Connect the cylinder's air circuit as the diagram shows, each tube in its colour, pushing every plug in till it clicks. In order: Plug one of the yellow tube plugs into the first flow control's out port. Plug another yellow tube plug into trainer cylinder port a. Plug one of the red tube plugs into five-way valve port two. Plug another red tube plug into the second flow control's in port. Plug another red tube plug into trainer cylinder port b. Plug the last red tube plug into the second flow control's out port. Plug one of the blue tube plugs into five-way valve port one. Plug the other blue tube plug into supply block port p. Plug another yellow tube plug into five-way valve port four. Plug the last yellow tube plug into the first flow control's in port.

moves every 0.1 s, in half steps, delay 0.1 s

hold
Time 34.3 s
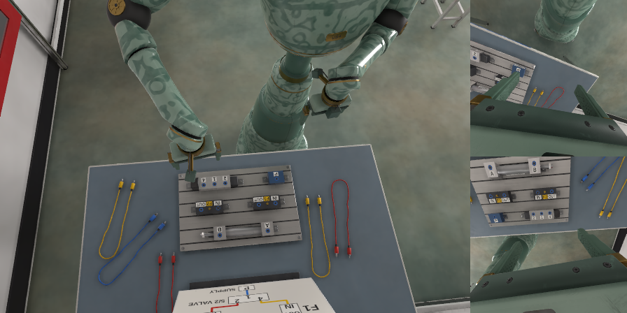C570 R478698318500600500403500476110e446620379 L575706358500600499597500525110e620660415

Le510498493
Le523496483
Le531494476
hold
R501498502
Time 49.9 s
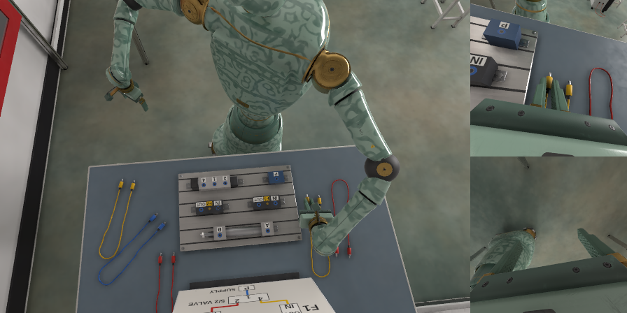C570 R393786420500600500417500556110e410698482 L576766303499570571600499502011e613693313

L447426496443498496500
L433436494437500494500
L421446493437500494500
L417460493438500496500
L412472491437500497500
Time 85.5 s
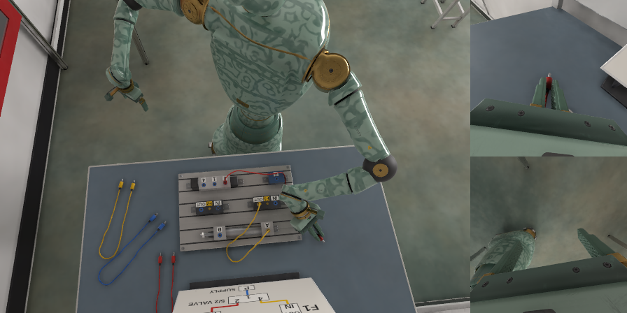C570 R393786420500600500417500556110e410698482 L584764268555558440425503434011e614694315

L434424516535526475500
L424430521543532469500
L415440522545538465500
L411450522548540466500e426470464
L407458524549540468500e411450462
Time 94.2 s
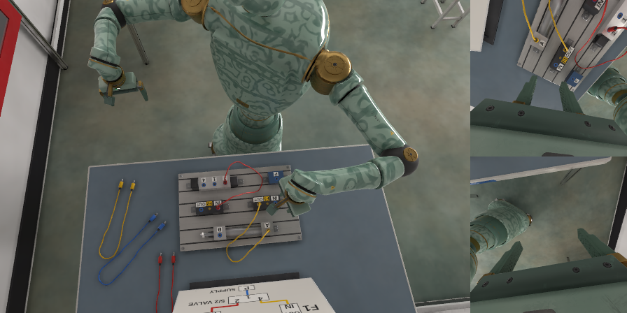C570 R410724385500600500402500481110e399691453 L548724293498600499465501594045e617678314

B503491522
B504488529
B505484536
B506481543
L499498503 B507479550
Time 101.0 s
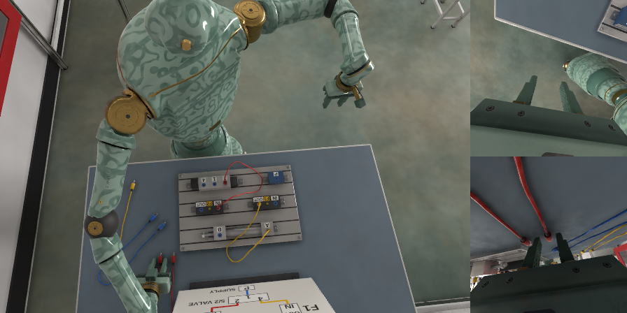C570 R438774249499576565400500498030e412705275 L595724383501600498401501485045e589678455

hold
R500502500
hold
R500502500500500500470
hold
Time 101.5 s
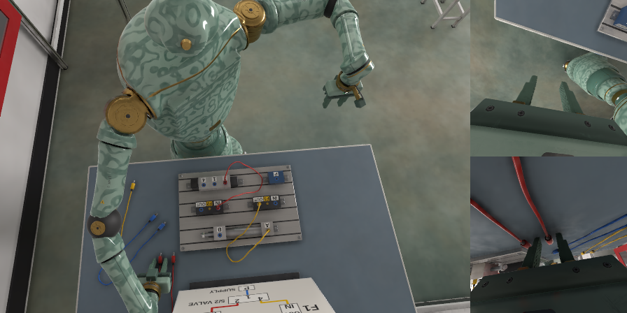C570 R438775249499576564400500498025e413705275 L595724383501600498401501485045e589678455

hold
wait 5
R500492500
R501478502499500498500
R506456504497500495500
R512436507497496488500
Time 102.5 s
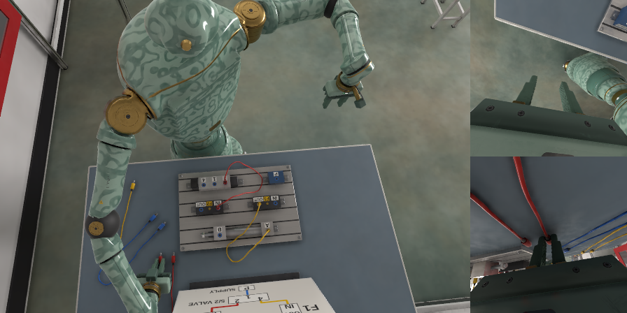C570 R438773249499577564400500498012e411704275 L595724382501600498401501485045e589678455

R525426510490490474500
R536424516485484459500
R545430521480478452500
R555436523476476449500
R563442525472474449500
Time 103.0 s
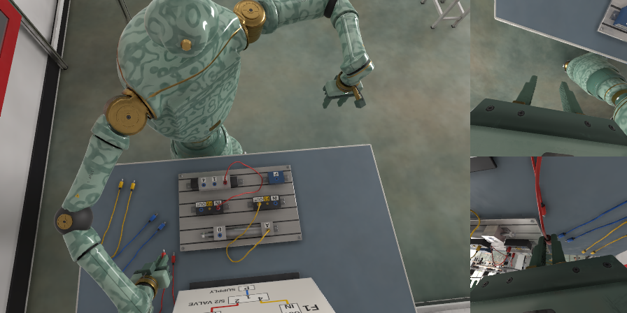C570 R446755252513583555405526484012e395694277 L595724383501600498401501485045e589678455

R567450528468474451500
R572456530463474451500
R575462531462474454500
R578468529460472457500
R581474530456474459500
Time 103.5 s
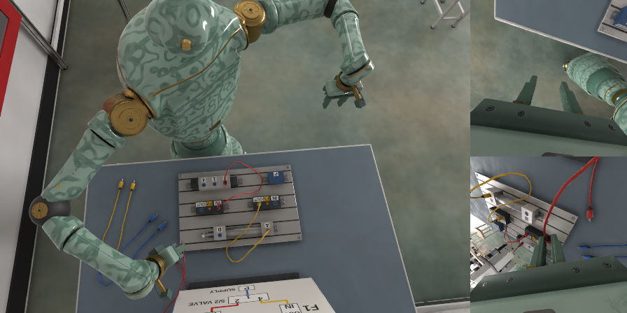C570 R465742259539585534431552450012e384686282 L595724383501600498401501485045e589678455

R582484532453474462500
R580494533450476464500
R576510530449476467500
R568526527446478470500e508540503
R545540516445480473500e501542511
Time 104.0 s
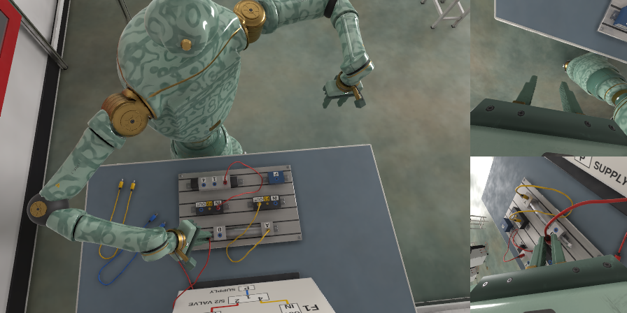C570 R488740268563577507466536413012e384690283 L595724383501600498401501485045e589678455

R521548508444480476500e490528516
R506548504454484482500
R501540502465490488500
R500526500480496494500
R498516501
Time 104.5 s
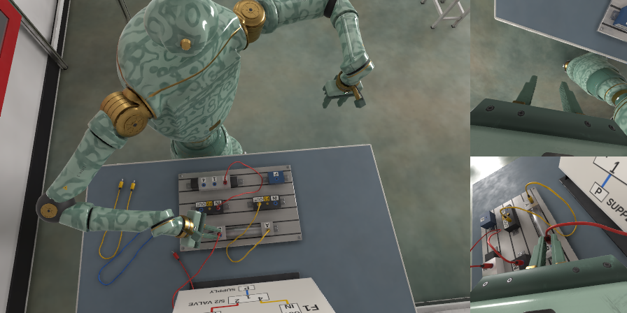C570 R492752270575565488482502402012e382697286 L595724383501600498401501485045e589678455

R498508501
hold
hold
hold
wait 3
R500502500
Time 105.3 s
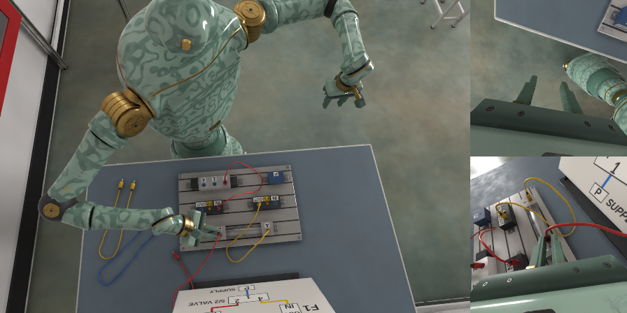C570 R492753270575565487482500402012e382697286 L595724383501600498401501485045e589678455

R500506500
R500510500
R500510500
R500510500
R501510502
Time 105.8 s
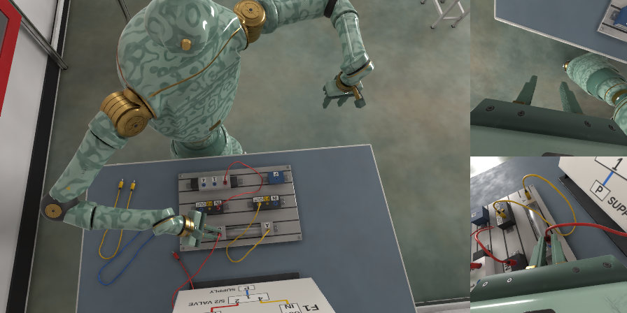C570 R493756270575565487482500402012e383699287 L595724383501600498401501485045e589678455

R501510502
R500510500
R500510500
R500512500
R500514500
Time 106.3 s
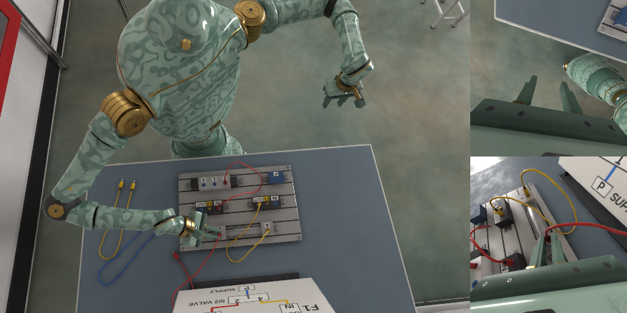C570 R493758270575564487482500402012e383701287 L595724383501600498401501485045e589678455

R500516500
R500518500
R500522500
R500524500
R500528500
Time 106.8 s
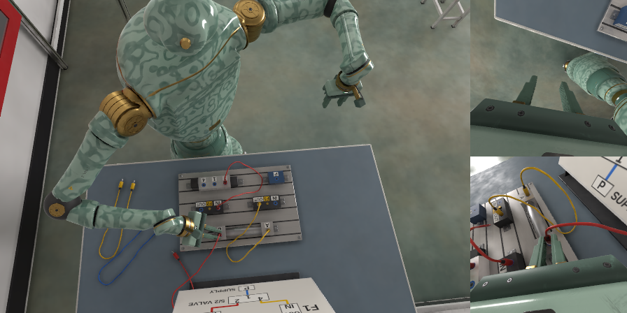C570 R493759270576563486482500402012e383702288 L595724383501600498401501485045e589678455

R500530500
R500530500
R498536501
R498540501
R498544501
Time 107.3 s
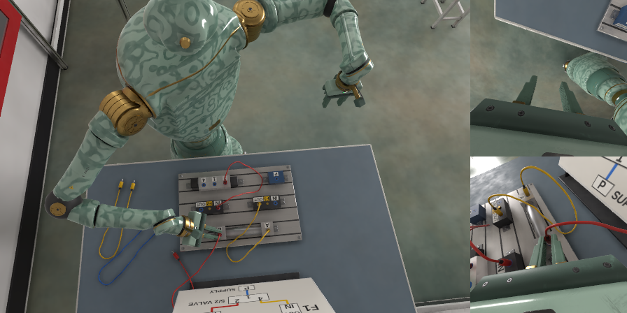C570 R493760270578561486482500402012e383703288 L595724383501600498401501485045e589678455

R501502497501500502500
hold
R503500496
hold
L500500500
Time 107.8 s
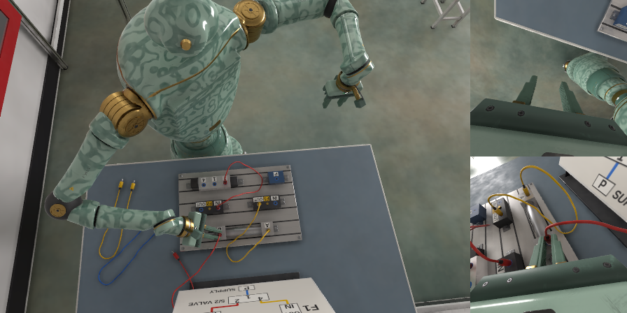C570 R493760270578561487483500402012e383703288 L595724383501600498401501485045e589678455

hold
R500500500500500500500
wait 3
R500500500500500500512
hold
hold
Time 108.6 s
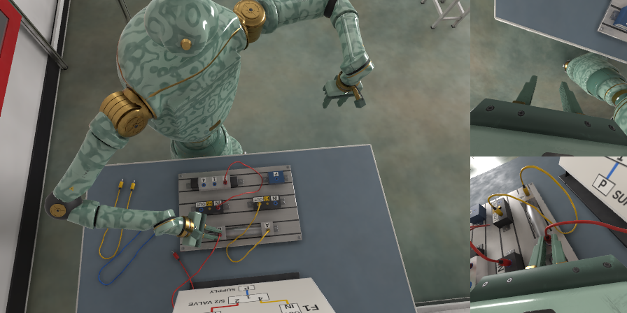C570 R493761270578561487483500402024e383703288 L595724383501600498401501485045e589678455

R500500500
R498498501
R491490500
R485482501
R483472501
R483462501501502502500
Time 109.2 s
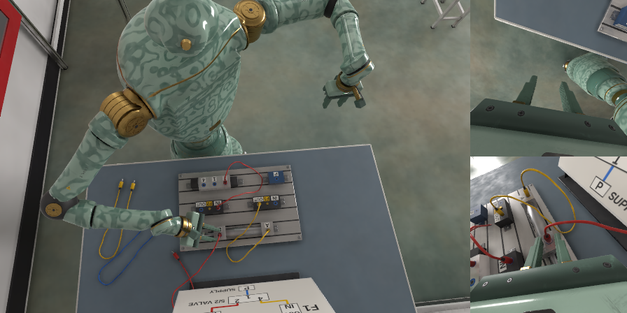C570 R490757270578562487483500402024e381698288 L595724383501600498401501485045e589678455

R471442496510506513500
R456430492523512525522
R438436481530516535500
R425454472533520542500
R418486463534524544500
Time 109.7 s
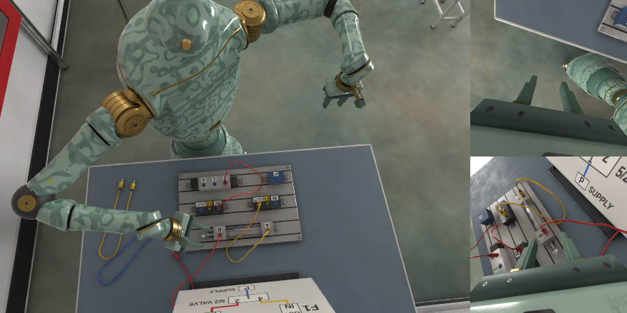C570 R477742266559580492469514406046e377676286 L595724383501600498401501485045e589678455

R418518457532526544500
R424544456529526546500
R432558459525528548500
R443570465521530550500
R452578470520532550500
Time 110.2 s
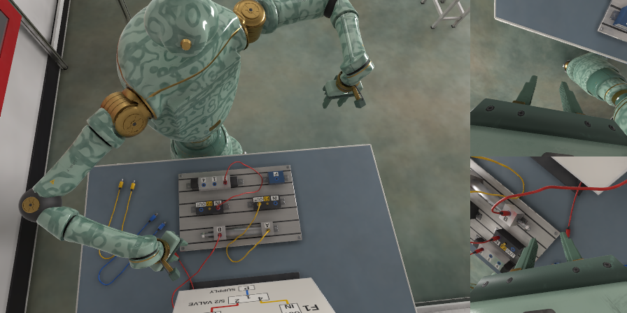C570 R458753255520598505439517423046e382688284 L595724383501600498401501485045e589678455

R467574478515530550500
R479564488511526546500
R490544494506518531500
R496526497501508517500
R498512501
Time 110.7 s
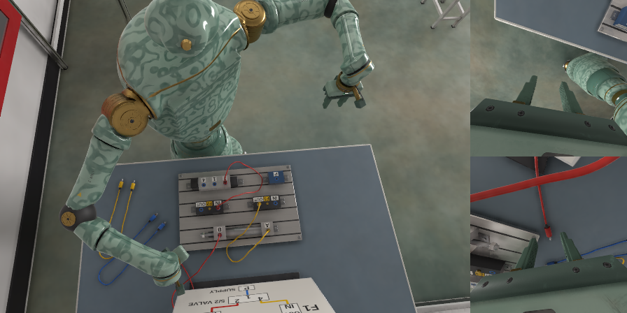C570 R452767251491599513422501438046e395702280 L595724383501600498401501485045e589678455

hold
hold
hold
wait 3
R502508499500500500474
R503518496
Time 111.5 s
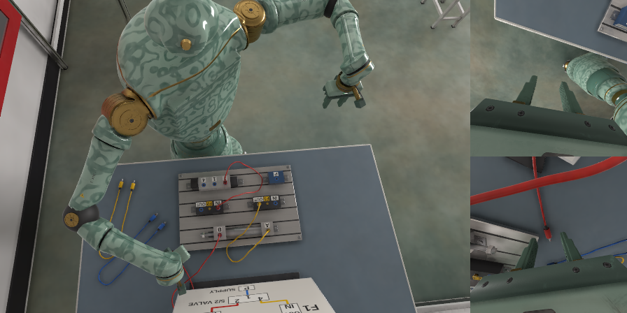C570 R452768251489599513422499438045e396703280 L595724383501600498401501485045e589678455

R502522495500498500500
R502522495500496500500
R502520499
R503520501
R500516500
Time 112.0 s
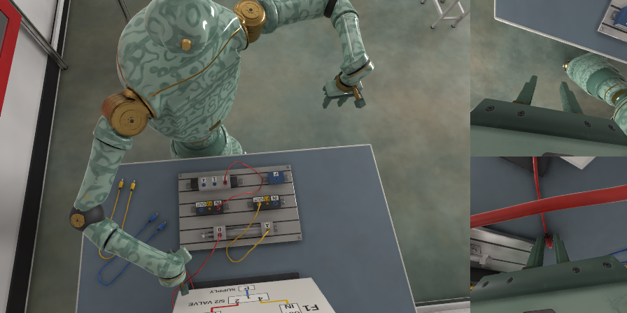C570 R453774250489598513423500437020e399707280 L595724383501600498401501485045e589678455

R498510501
R500504500
hold
hold
R500500500500500500480
hold
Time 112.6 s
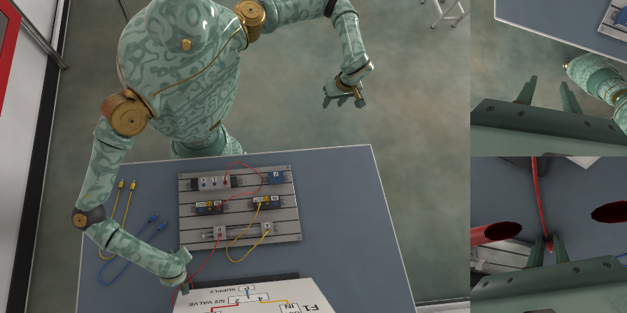C570 R453776250489598513423499437020e399708281 L595724383501600498401501485045e589678455

hold
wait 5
R494498501
R487498500500502500500
R478496500497514499500
R470496501497528499500
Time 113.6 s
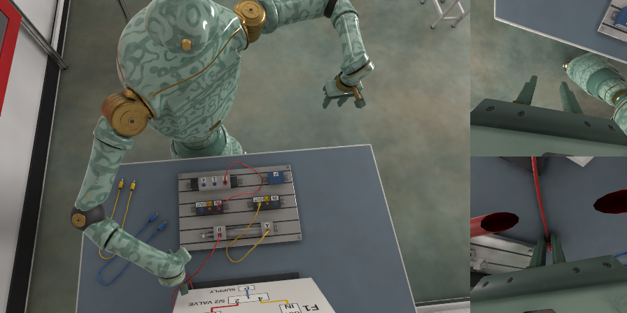C570 R451776250489598513421499438012e397706281 L595724383501600498401501485045e589678455

R466496503496544497500
R465496501495556498500
R464496499496560500500
R467498500497562499500
R467498500499560498500
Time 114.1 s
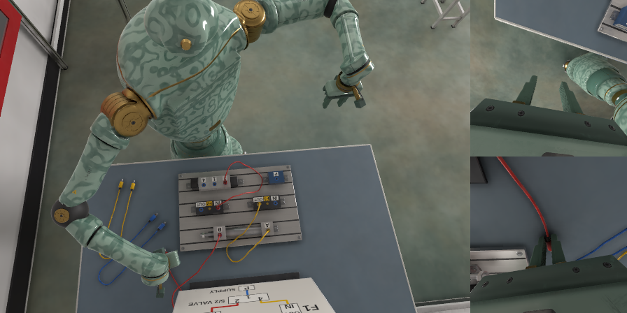C570 R443775250495599513403498475012e389700283 L595724383501600498401501485045e589678455

R465498501501562497500
R465498501501560497500
R463500502501560497500
R465500501504560498500
R468500502504562498500
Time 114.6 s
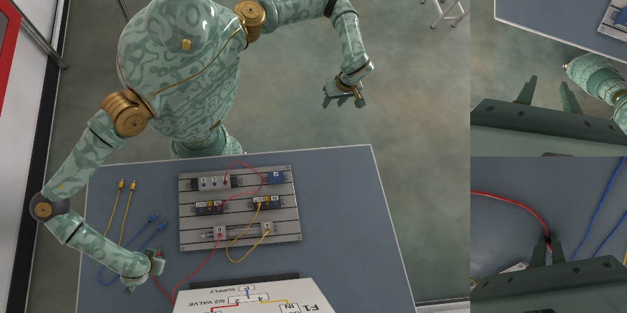C570 R434775251505599512405500532012e381689285 L595724383501600498401501485045e589678455

R474500501504556498500
R480500500504548498500
R487502500504530498500
R489502501502512499512
R496502500500504500500
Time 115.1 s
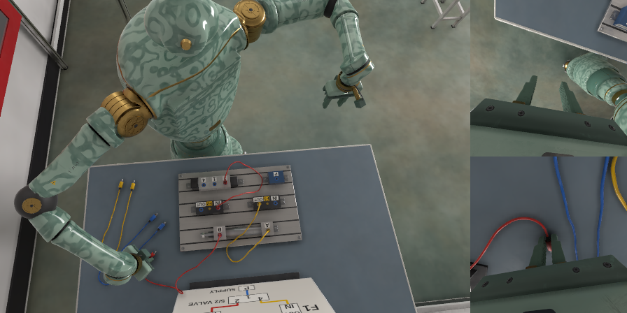C570 R427776251512599512430500572012e378681286 L595724383501600498401501485045e589678455

hold
hold
R500500500500498500504
R500494500502500499500
R501488502505500496518
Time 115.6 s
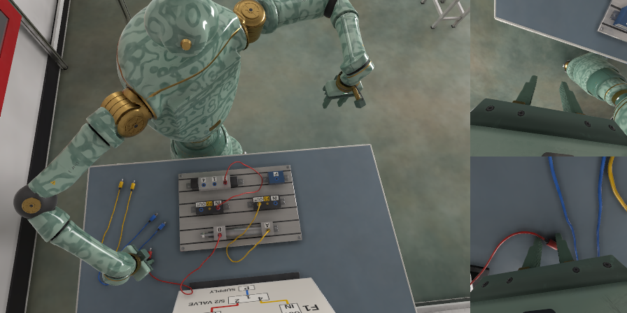C570 R427776251512599512431500573028e378681286 L595724383501600498401501485045e589678455

R499482503518500482500
R499478503531500468500
R500476500538500460500
R500476500541500456500
R503480501535500461500
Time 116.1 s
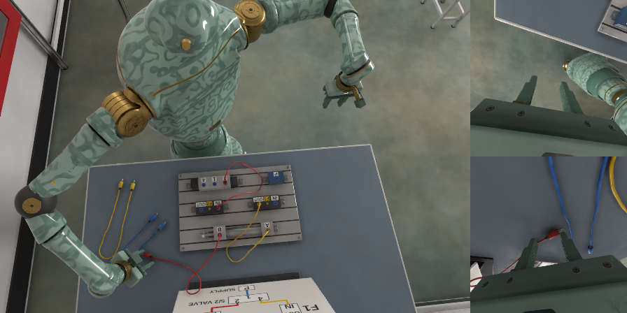C570 R427770251536587535431499573046e379686286 L595724383501600498401501485045e589678455

R503484501529500468500
R503484501527500474500e526572503
R500490500524500475500e531586510
R496500502519500480500e538586511
R497504504514500487500
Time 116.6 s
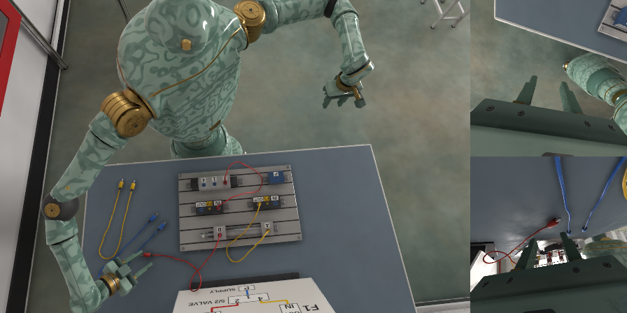C570 R427766251556564553431500573046e384701286 L595724383501600498401501485045e589678455

hold
R501500502
hold
hold
hold
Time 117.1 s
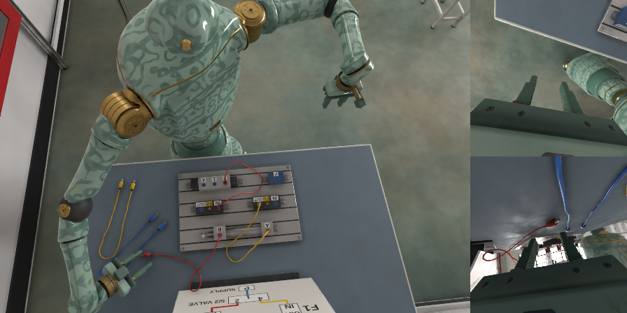C570 R427767251560557556431500573046e389708287 L595724383501600498401501485045e589678455

hold
R500498500496494502500e504504503
R500496500490486502500
R500494500480474505500
R498494501472464507500
R498492501469454506500
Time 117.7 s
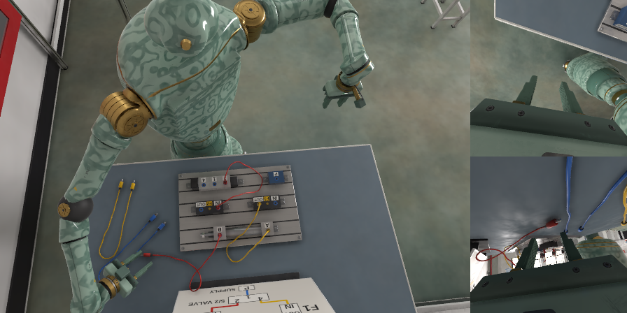C570 R427767251552563558424504565046e388708287 L595724383501600498401501485045e589678455

R498490501469446506500
R498490501470444507500
R499490503475442508500
R499490503478440510500
R501490502483440510500e514504493
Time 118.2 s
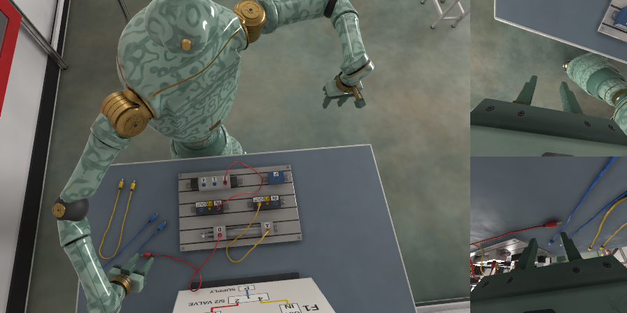C570 R427764251518581555402510518046e388705286 L595724383501600498401501485045e589678455

R502492504487440510500
R503494505490438511500
R503496505493438512500e515488486
R502500508495438513500e519482480
R501504506501438515500e524484480
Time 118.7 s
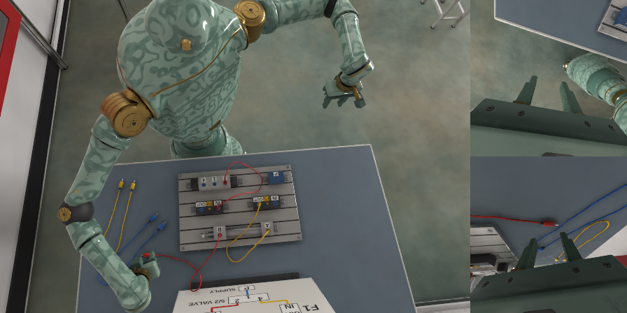C570 R427763252479588544408498460046e392704283 L595724383501600498401501485045e589678455

R503508505504438518500e530490479
R502508504508440521500e534492479
R499506503510442522500e537492480
R499506503513442523500e540492481
R499508503516444525500e544494481
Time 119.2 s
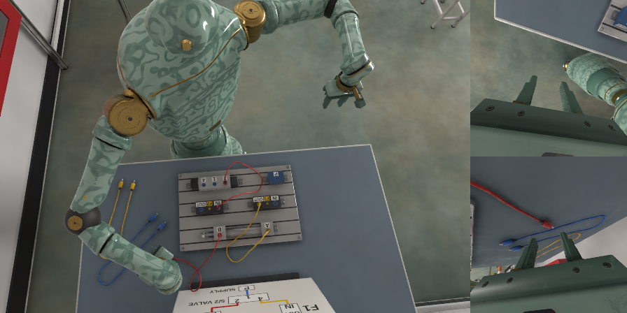C570 R427765253444579525447489416046e400701277 L595724383501600498401501485045e589678455

R498506501519448526500e547494482
R499506498519454526500e546494485
R497504499515464522500
R498502501510476515500e526490490
R499502503506488508500
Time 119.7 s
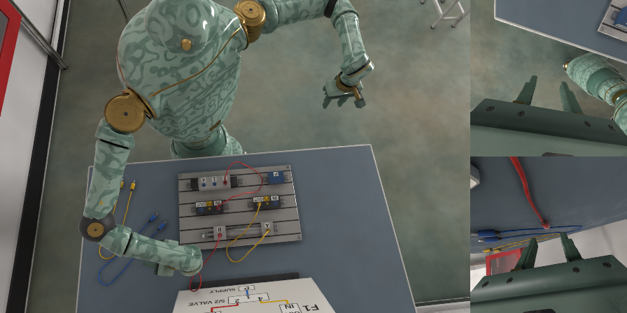C570 R427766253421561505491497400046e411700273 L595724383501600498401501485045e589678455

hold
hold
hold
hold
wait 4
R495508498500498500484
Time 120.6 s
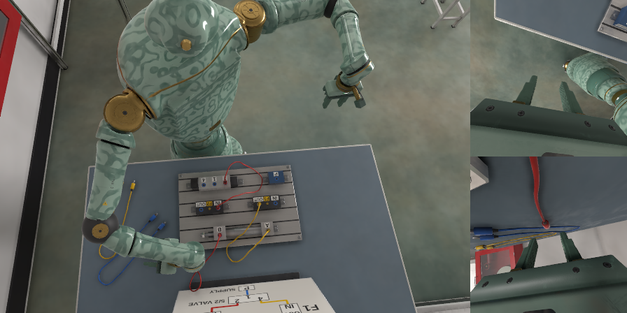C570 R427767253418558503497500400046e413699272 L595724383501600498401501485045e589678455

R490516498e499504503
R491520500500498500500e503504501
R494520501500498500500e503506501
R496520502500498500500
R500518500
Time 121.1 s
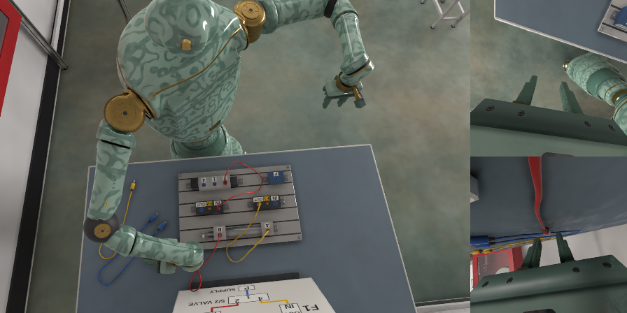C570 R425772253418557501498500400030e414701273 L595724383501600498401501485045e589678455

R500514500
R498510501
hold
R500502500
R500500500500500500470
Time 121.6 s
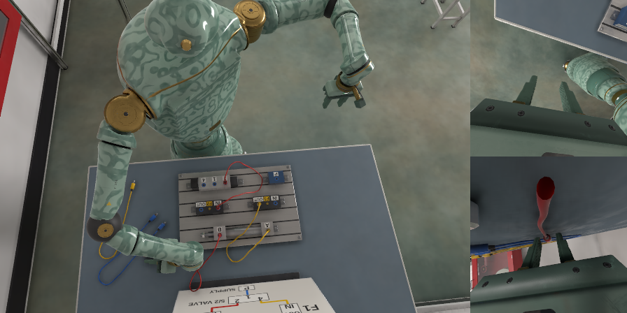C570 R425774253418557501498500400030e414702273 L595724383501600498401501485045e589678455

hold
hold
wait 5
R501484502
R504464503501500497500
R511440510504500489500e481448487
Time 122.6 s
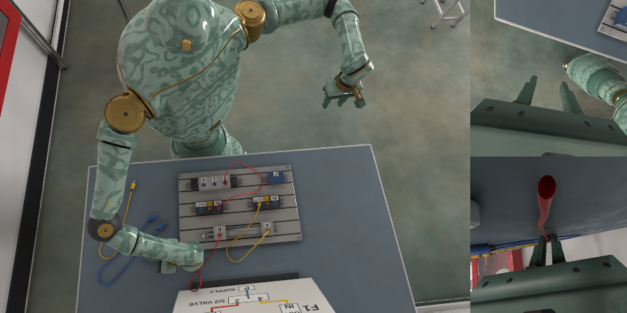C570 R426772253418558501499500400012e413700272 L595724383501600498401501485045e589678455

R523420520508500480500
R536416534513498467500
R548422546517498452500
R561430553518498445500
R568440559519496442500
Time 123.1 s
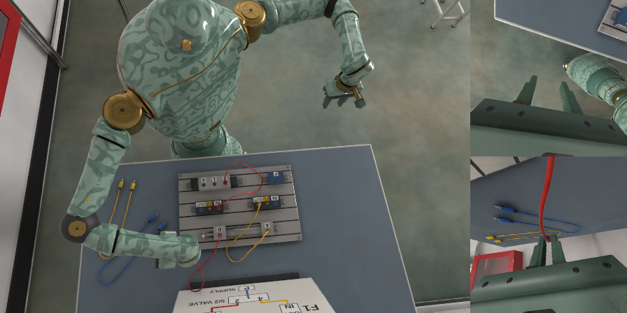C570 R434754260436576505502508400012e403687272 L595724383501600498401501485045e589678455

R575454564517494443500
R578462567516492441500
R582472570513492439500
R582480570510492438500
R584494571508490438500
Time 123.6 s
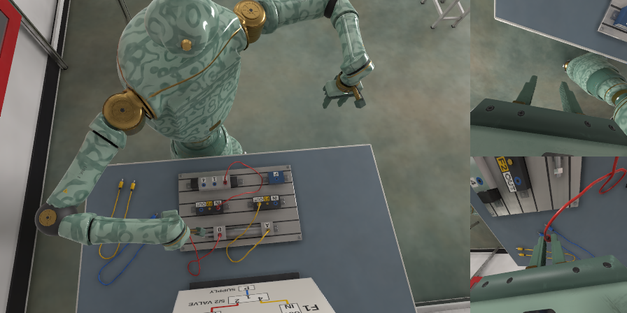C570 R454742277483597514515517403012e392682276 L595724383501600498401501485045e589678455

R582508570506490437500
R569530556506492437500
R549548539504492438500
R526554521499494443500
R508550507497496453500
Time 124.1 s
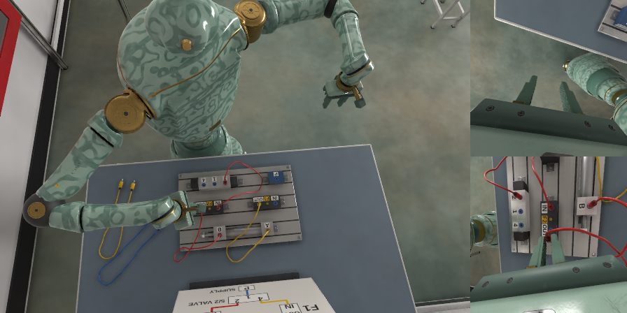C570 R473747292535592520531509405012e383682282 L595724383501600498401501485045e589678455

R500536500497498470500
R499524498498500487500
R500512500500500496500
hold
hold
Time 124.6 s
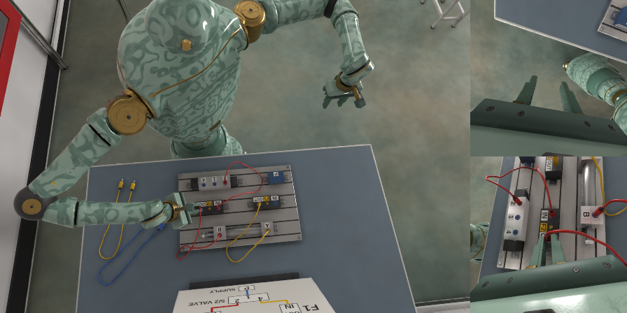C570 R474756293555581520534500406012e378680285 L595724383501600498401501485045e589678455

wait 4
R500502500
R500506500
R500510500
R498510501
R498510501
